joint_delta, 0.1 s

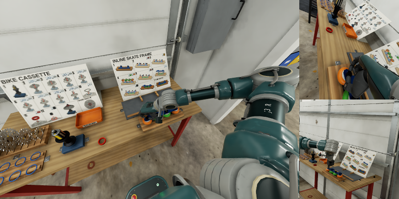R joints 102 68 -126 128 62 -32 24, 425 -144 50, 1 0 -100, 68 73 0, 6, tips 17 32 106, 19 62 108, 6 44 63, -10 42 56, -22 41 51. Torso joints 704. Base. Head -23 48. Camera 125 -35 574, 62 -26 -74, -39 -92 0

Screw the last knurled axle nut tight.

R429499568548309380797494t502511494i501488493m500500500r500500500l500500500 B500500500 E501500
